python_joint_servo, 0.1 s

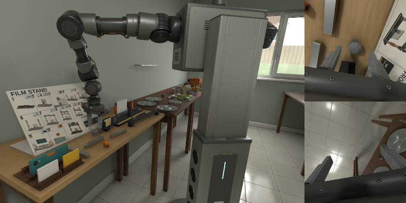R joints 115 30 -116 99 -75 20 157, 543 -250 369, 0 0 -100, 0 100 0, 110. L joints 62 95 -126 110 -27 -16 62, 158 581 60, 0 0 -100, 55 83 0, 62. Torso joints 859. Camera -754 397 417, 96 -14 -23, -13 -99 4
right.servo_j([2.014, 0.523, -2.017, 1.723, -1.301, 0.344, 2.732])
right.gripper.move(0.110)
left.servo_j([1.080, 1.651, -2.199, 1.925, -0.471, -0.276, 1.073])
left.gripper.move(0.062)
torso.move(0.859)

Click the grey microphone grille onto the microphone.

left.servo_j([1.078, 1.644, -2.202, 1.922, -0.467, -0.282, 1.078])
